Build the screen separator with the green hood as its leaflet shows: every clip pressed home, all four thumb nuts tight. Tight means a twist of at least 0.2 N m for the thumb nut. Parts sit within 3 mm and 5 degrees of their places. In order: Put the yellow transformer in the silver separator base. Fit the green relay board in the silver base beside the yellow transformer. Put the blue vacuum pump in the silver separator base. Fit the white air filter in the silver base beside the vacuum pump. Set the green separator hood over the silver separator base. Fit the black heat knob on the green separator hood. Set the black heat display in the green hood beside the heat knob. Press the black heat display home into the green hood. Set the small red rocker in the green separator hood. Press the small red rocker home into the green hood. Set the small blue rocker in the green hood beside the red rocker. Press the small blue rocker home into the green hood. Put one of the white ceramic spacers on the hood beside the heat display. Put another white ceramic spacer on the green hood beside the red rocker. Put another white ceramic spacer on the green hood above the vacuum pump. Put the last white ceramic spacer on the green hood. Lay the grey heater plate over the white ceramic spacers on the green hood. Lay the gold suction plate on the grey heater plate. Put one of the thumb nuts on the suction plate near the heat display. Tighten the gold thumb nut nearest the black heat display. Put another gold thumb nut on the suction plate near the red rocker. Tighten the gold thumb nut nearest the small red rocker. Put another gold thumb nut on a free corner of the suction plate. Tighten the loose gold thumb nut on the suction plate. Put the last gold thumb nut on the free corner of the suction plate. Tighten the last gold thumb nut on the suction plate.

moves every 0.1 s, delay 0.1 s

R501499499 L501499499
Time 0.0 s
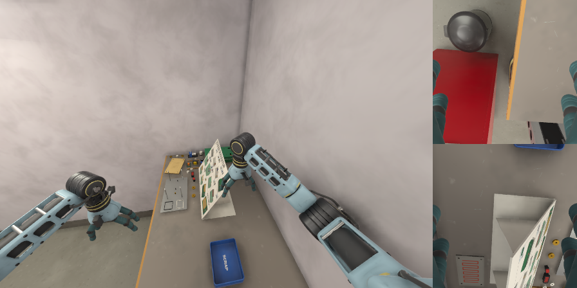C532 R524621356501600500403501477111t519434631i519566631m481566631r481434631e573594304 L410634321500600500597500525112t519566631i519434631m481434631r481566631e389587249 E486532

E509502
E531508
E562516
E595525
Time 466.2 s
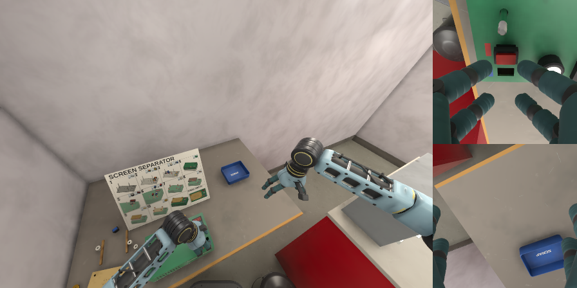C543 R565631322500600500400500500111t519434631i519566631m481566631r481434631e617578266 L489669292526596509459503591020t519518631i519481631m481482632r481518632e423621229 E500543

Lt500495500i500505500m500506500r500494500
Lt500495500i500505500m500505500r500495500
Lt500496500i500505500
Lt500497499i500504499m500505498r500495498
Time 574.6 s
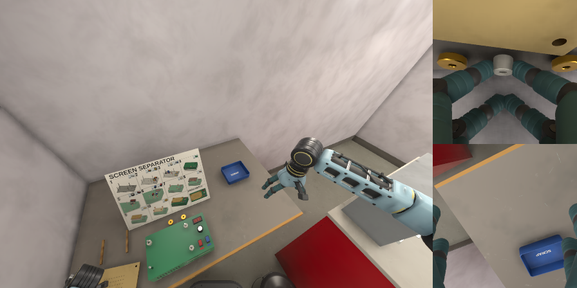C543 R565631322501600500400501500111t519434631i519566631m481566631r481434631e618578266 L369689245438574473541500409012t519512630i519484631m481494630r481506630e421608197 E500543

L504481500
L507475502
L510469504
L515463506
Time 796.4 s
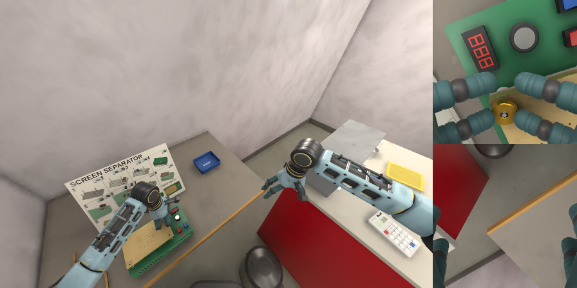C543 R565631322500600500400500500111t519434631i519566631m481566631r481434631e617578266 L445671313509600502510501400012t518515607i519486607m481484607r481516607e412616241 E500543

L498501488499567499500
L496501488500566499500
L494501489500566499500
L492501491499567500500
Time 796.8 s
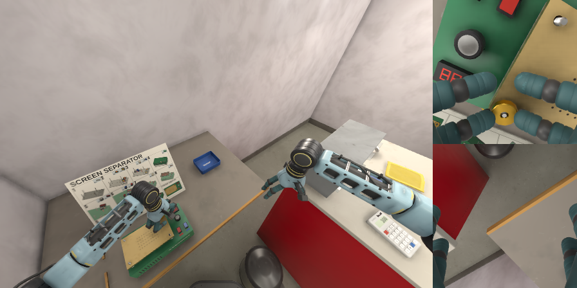C543 R565631322500600500400500500111t519434631i519566631m481566631r481434631e617578266 L444671310508600496447501415012t518515607i519486607m481484607r481516607e406612244 E500543

L490501492499567500500t500499500i500501500m500503500r500497499
L489501494499567500500
L488501496499567500500
L488501499499567500500t500499500i500502500m500504500r500496500
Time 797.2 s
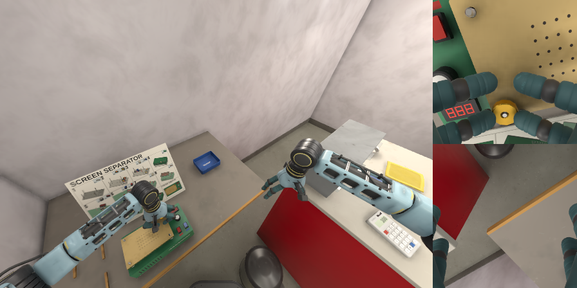C543 R565631322500600500400500500111t519434631i519566631m481566631r481434631e617578266 L441671308502600491402500483010t518514607i519487607m481485607r481516607e398605250 E500543

L489501501499567500500t500498500i500502499m500504499r500495499
L489501502500567500500t500498499i500503498m500505498
L490502504500567500500t500498499m500506498r500494498
L492502506500567500500i500502499
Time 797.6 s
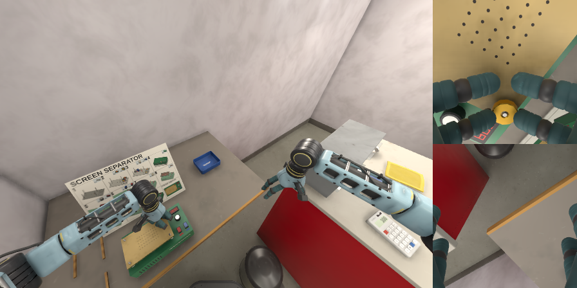C543 R565631322501600500400501500111t519434631i519566631m481566631r481434631e617578266 L438671309495600493416500554006t518512607i519490606m481485607r481515607e394600254 E500543

L493502508500567501500i500501500
L494502509500567501500
L496502509500567501500
L498502509500562501500
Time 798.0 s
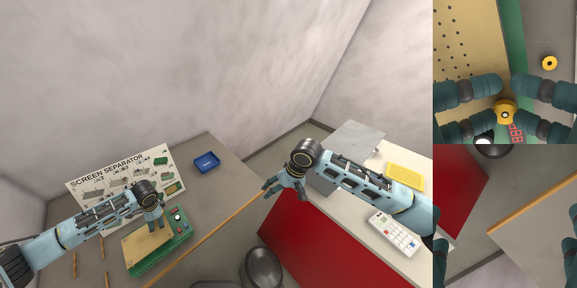C543 R565631322501600500400501500111t519434631i519566631m481566631r481434631e617578266 L436671312491600498475499597004t518511606i519490605m481486607r481515607e391596257 E500543

L500503508500552501500
L501503506500539501500
L500503503500523501500r500494497
hold
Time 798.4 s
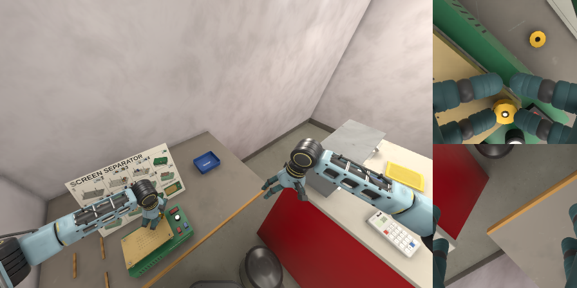C543 R565631322500600500400500500111t519434631i519566631m481566631r481434631e617578266 L436671314491600502520500598004t518511606i519490605m481485608r481515608e391594258 E500543

hold
hold
L501503499500501500500
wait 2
L500500499500500500500
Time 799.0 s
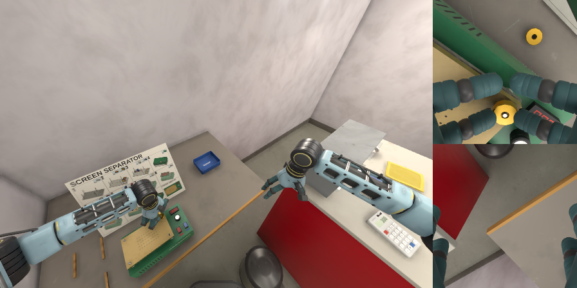C543 R565631322501600500400501500111t519434631i519566631m481566631r481434631e617578266 L436671314492600503526500597004t518511606i519490605m481485608r481515608e391593259 E500543

hold
hold
Lm500506497
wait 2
Lt500504502i500496502m500502499r500498499
Lt500509502i500490503m500496500r500504500
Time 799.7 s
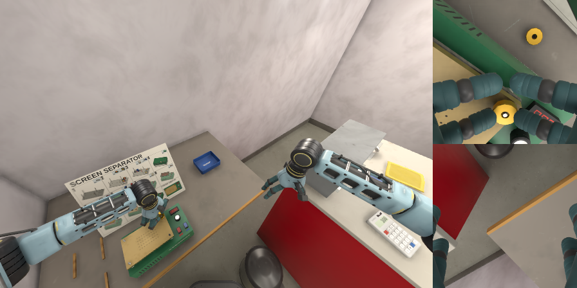C543 R565631322500600500400500500111t519434631i519566631m481566631r481434631e617578266 L435671314492600502526500597006t518512607i519490606m481485608r481516608e390593258 E500543

Lt500511502i500488503m500492501r500507501
Li500490502m500492501r500508501
Lt500504501
Lr500502501
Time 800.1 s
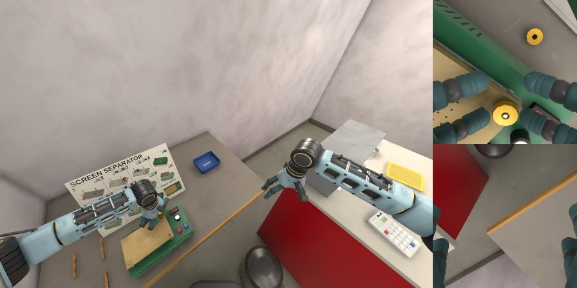C543 R565631322501600500400501500111t519434631i519566631m481566631r481434631e618578265 L436671314492600502526500596027t518522609i519479608m481479609r481522609e391593258 E500543

hold
L500499499500497500500
L501500497500487501500
L502500495500473501500
L502501492500455501500
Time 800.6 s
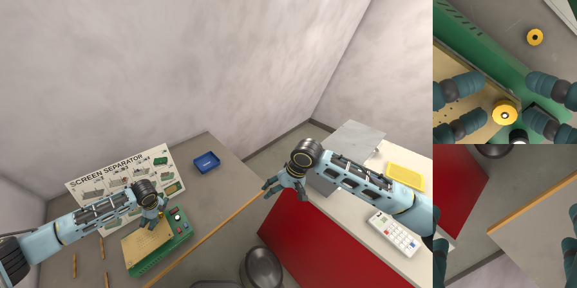C543 R565631322501600500400501500111t519434631i519566631m481566631r481434631e618578265 L436671314491600502519500598029t518523609i519478609m481477609r481523609e391594258 E500543

L502500489500442501500
L504500489501434501500
L506500488501430500500
L507500489500429500500
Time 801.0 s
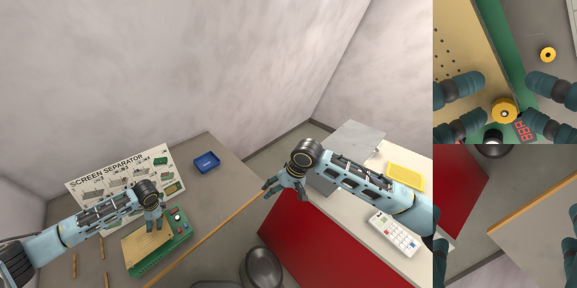C543 R565631322501600500400501500111t519434631i519566631m481566631r481434631e617578265 L437671311491600496457499590029t518523609i519477609m481477609r481523609e393597256 E500543

L508499491500429500500
L509499493500429500500
L510499496500429500500
L511500498500429500500
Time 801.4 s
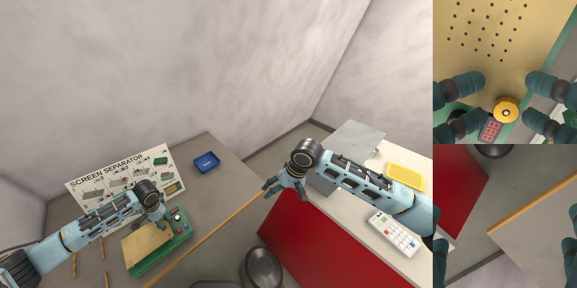C543 R565631322501600500400501500111t519434631i519566631m481566631r481434631e617578266 L440671308496600491405499532029t518523609i519477609m481477609r481523609e396602253 E500543

L511501500500429500500e516519487
L511501501500429500500
L510500503501429500500
L509499505501429500500
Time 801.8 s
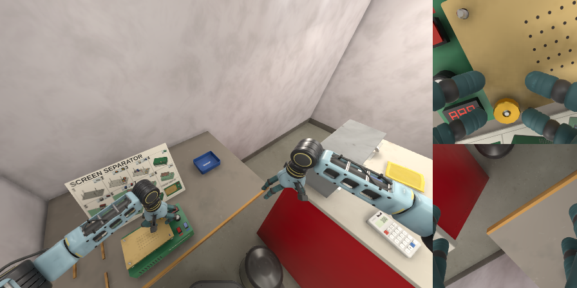C543 R565631322501600500400501500111t519434631i519566631m481566631r481434631e617578266 L443671309504600491411499455029t518523609i519477609m481477609r481523609e401608248 E500543

L508499507501429500500
L506499509501428500500
L503499510501428500500
L500499510501429500500
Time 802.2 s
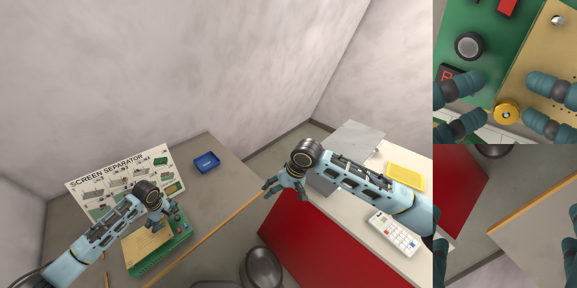C543 R565631322501600500400501500111t519434631i519566631m481566631r481434631e617578266 L445671312508600497471500404029t518523609i519477609m481477609r481523609e408613244 E500543

L498499510501429500500
L496500509501429500500
L494500509501429500500
L492500507501429500500
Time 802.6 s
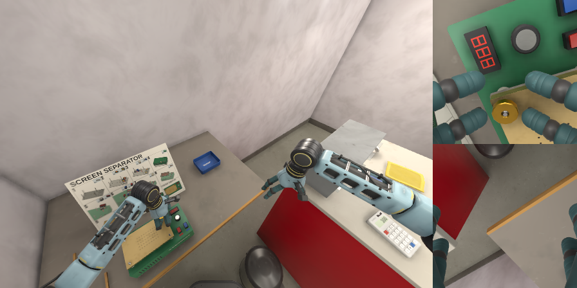C543 R565631322501600500400501500111t519434631i519566631m481566631r481434631e617578266 L445671315508600504548500413029t518523609i519477609m481477609r481523609e417619240 E500543

L491500506501429500500
L490499504501429501500
L489499502500429501500
L489499500500429501500
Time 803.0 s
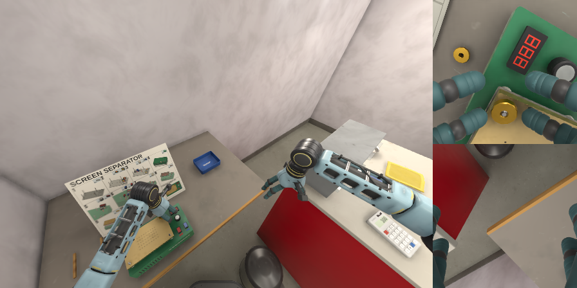C543 R565631322501600500400501500111t519434631i519566631m481566631r481434631e617578266 L442671317504600509593500464029t518523609i519477609m481477609r481523609e426622237 E500543

L489499498500432501500
L491499497501442501500
L493500497501456501500
L495500498501473501500
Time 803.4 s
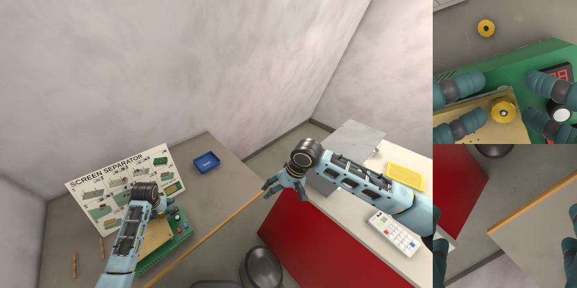C543 R565631322501600500400501500111t519434631i519566631m481566631r481434631e617578266 L438671317496600509589500545029t518523609i519477609m481477609r481523609e442624236 E500543

L497500499500487501500
hold
hold
L500499499
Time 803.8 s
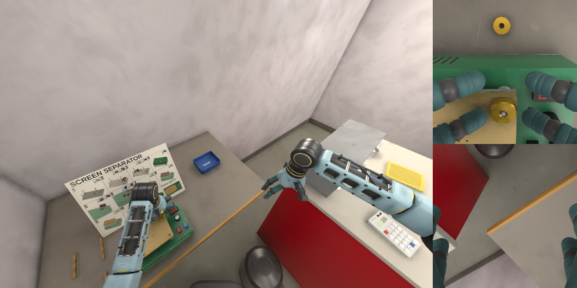C543 R565631322500600500400500500111t519434631i519566631m481566631r481434631e617578266 L438671317494600508581500559029t518523609i519477609m481477609r481523609e444624237 E500543

Lt500497500i500502500m500502500r500497500
Lt500495500i500505500m500505500r500495500
Lt500495500r500495500
Lt500495500i500505500m500505500r500495500
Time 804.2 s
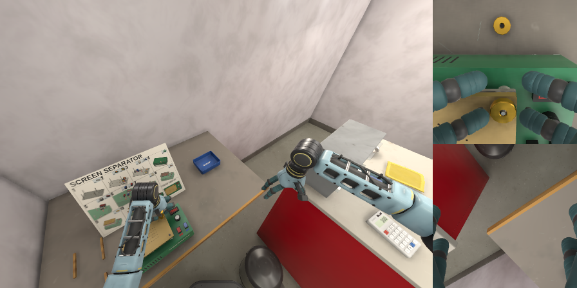C543 R565631322500600500400500500111t519434631i519566631m481566631r481434631e617578266 L438671317494600508581500559021t518518609i519481609m481481609r481519609e444624237 E500543

Lt500495500i500505500m500505500r500495500
Lt500496500i500505500m500500501r500495500
Lt500500499i500501499m500501499r500499499
Lt500499498i500502498m500504497r500497497
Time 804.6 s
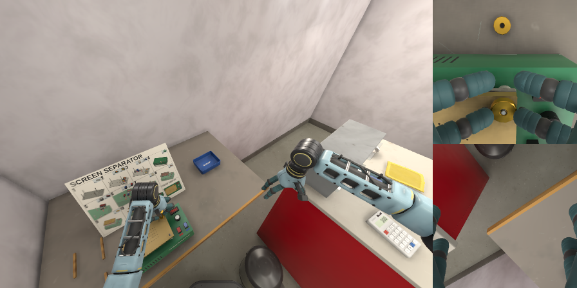C543 R565631322500600500400500500111t519434631i519566631m481566631r481434631e617578266 L438670317494600508581500559013t518514609i519486608m481482609r481515609e444624237 E500543

Lt500500498i500501498
L500500500500508500500t500497499i500503499m500505498r500496498
L502500501500518500500i500503499m500505498r500496498
L505500502500534500500i500503499m500506498r500495498e477500500
L507500502500548500500t500498499m500507497r500495497
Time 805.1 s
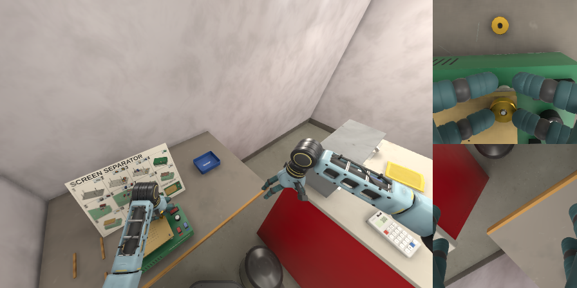C543 R565631322500600500400500500111t519434631i519566631m481566631r481434631e617578266 L438670317494600508585501553008t518512607i519488607m481484608r481514608e443624237 E500543

L509500501500559500500i500502499r500495497
L510500500500564499500
L510500498500566499500t500502502i500498503m500503501r500500501
L510501496499566499500i500497503r500499501
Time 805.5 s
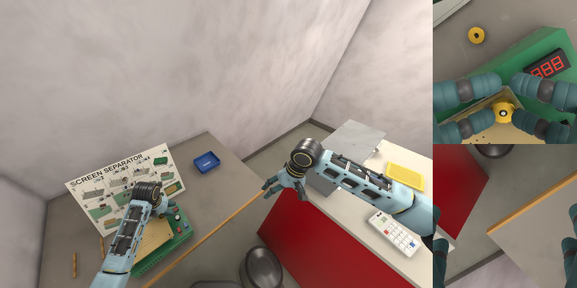C543 R565631322500600500400500500111t519434631i519566631m481566631r481434631e617578266 L441670318500600510599501488004t518510607i519490606m481484609r481514608e430623237 E500543

L509501493499566500500m500504500e461489508
L508501491499567500500t500501501m500504500r500498501
L507501490499567499500m500504500
L505502489499567499500
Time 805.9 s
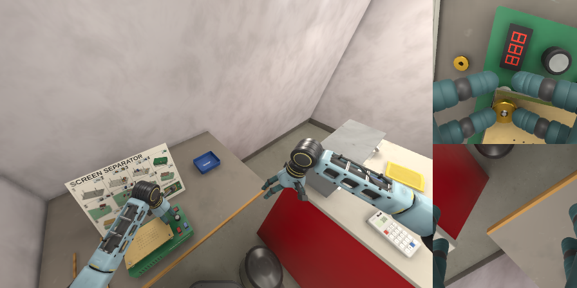C543 R565631322500600500400500500111t519434631i519566631m481566631r481434631e617578266 L444670316505600507572502430009t518513609i519487609m481485610r481514610e420620239 E500543

L503502488499566499500m500505498r500497499
L500502487499566499500m500505498r500497499
L497503487499567499500
L494502488499567499500m500505498r500496499
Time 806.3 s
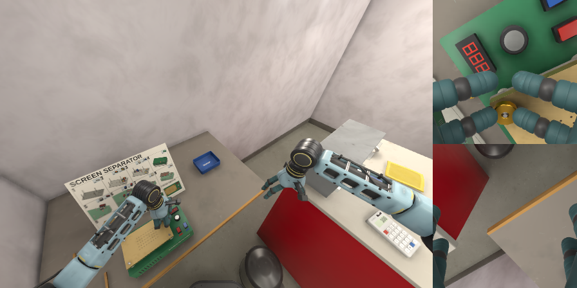C543 R565631322500600500400500500111t519434631i519566631m481566631r481434631e617578266 L446670313508600500496501400009t518513609i519487609m481486610r481515610e408614244 E500543

L492502489499567499500
L489502492499567499500r500495498
L488502494498567499500m500504497r500494497
L487503495498567500500
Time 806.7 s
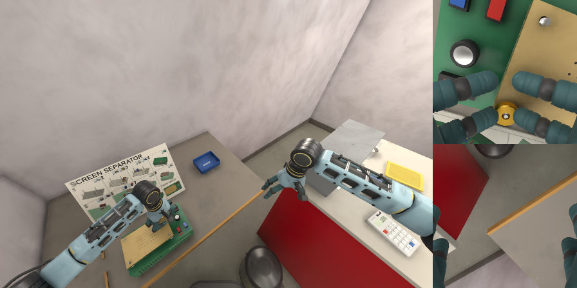C543 R565631322500600500400500500111t519434631i519566631m481566631r481434631e617578267 L444670310506600495436500423009t518513609i519487609m481487610r481515610e402610247 E500543

L487503497499567500500r500493497
L487503499499567500500r500492497
L488502501498567500500m500505497
L489502501498567500500
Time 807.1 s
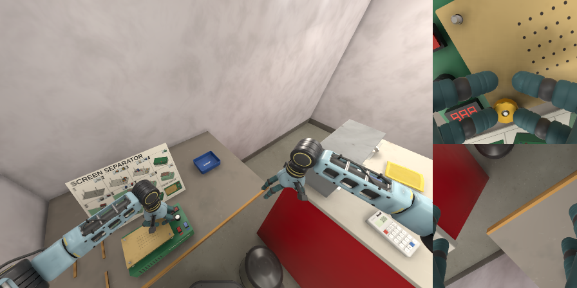C543 R565631322500600500400500500111t519434631i519566631m481566631r481434631e617578266 L441670309499600492400499497009t518513609i519487609m481486609r481515610e396603253 E500543

L490502503498567500500m500506497r500492497
L490503504499567500500m500507497r500491497
L491502505499567500500
L493502507499567501500
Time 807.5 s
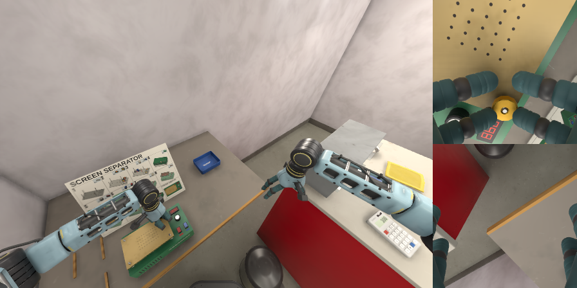C543 R565631322500600500400500500111t519434631i519566631m481566631r481434631e617578266 L438670310494600494424499565009t518513609i519487609m481486609r481514609e393598255 E500543

L495502508499567501500
L497503510499567501500m500508496r500491496
L499503509499560501500m500509496
L500503507500549501500r500491495
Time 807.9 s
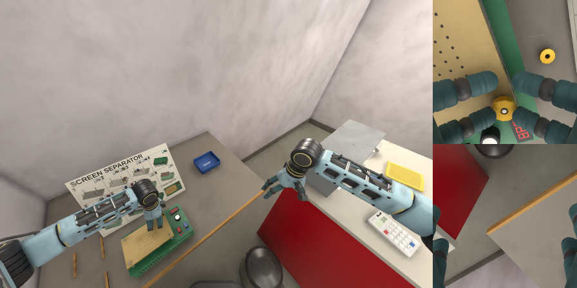C543 R565631322501600500400501500111t519434631i519566631m481566631r481434631e617578266 L436670312491600498479500598009t518513609i519487609m481485610r481514610e392595258 E500543

L499503505500533501500m500509496
L499503502500519500500r500491495
Lm500510495
L499500499500498500500
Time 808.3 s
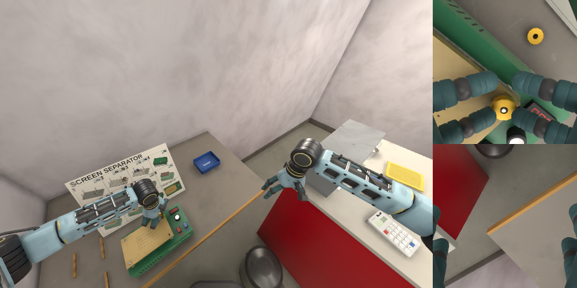C543 R565631322500600500400500500111t519434631i519566631m481566631r481434631e617578266 L436670314491600502524500597009t518513609i519487609m481485610r481514610e390593260 E500543

Lm500511494
hold
Lr500490494
Lm500512493
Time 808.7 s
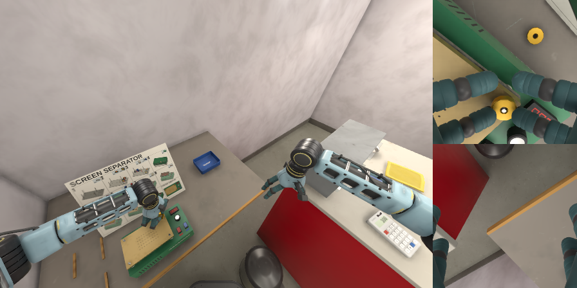C543 R565631322500600500400500500111t519434631i519566631m481566631r481434631e617578266 L436670314491600502521500598009t518513609i519487609m481485610r481514610e391593259 E500543

Lt500506500i500494500m500506494r500496494
Lt500510500i500490500m500501494r500501494
Lm500500494r500502494
Lm500498496r500503496
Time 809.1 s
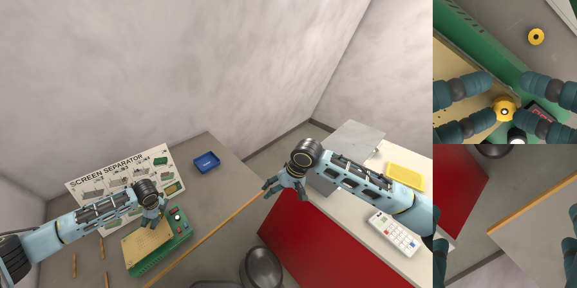C543 R565631322501600500400501500111t519434631i519566631m481566631r481434631e617578266 L436670314490600502521500598025t518521609i519480609m481485607r481515606e391593259 E500543

Li500498500m500496499r500506501
Lm500493503r500506504
L500500499500499500500m500494504r500505504
L500501497500489500500
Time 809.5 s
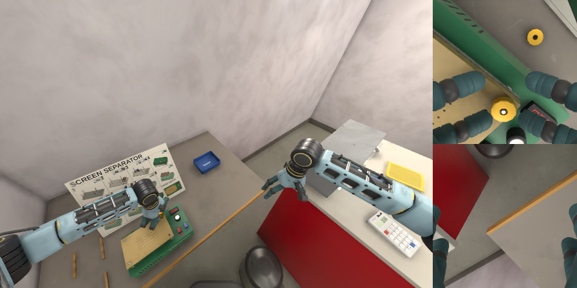C543 R565631322501600500400501500111t519434631i519566631m481566631r481434631e617578265 L436670314490600502521500598029t518523609i519478609m481480607r481521608e391593259 E500543

L499502495501477500500r500502501
L500501492501459500500
L501499490501445500500
L503498489500435500500
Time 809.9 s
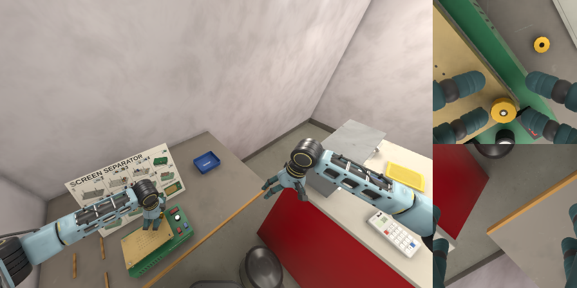C543 R565631322501600500400501500111t519434631i519566631m481566631r481434631e618578265 L436670312491600499483499599029t518523609i519478609m481478609r481522609e391595258 E500543

L504497489500431500500
L507497490500430499500
L508497491500430499500
L509497493500430500500
